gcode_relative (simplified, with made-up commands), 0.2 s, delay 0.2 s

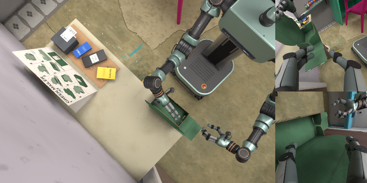R 618 13 992, 8 75 -66, 7 66 75, 126, tips 0 -75 146, 12 74 146, -12 74 147. L 525 243 928, 7 -90 -43, -83 18 -52, 40, tips 0 31 146, 12 -26 147, -12 -26 147. Base. Camera 793 -78 2337, -9 -9 -99, -72 70 0

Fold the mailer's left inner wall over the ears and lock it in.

T1 G91 G1 X1.8 Y2.5 Z-13.2 A0.8 B-0.1 C-0.9 S126.1
T2 G91 G1 X9.3 Y11.8 Z-5.7 A5.8 B-11.9 C-8.7 S25.6
T2 M100 (thumb) 0.0 -1.7 0.0
T2 M100 (index) 0.0 -1.2 0.0
T2 M100 (middle) 0.0 -1.1 0.0
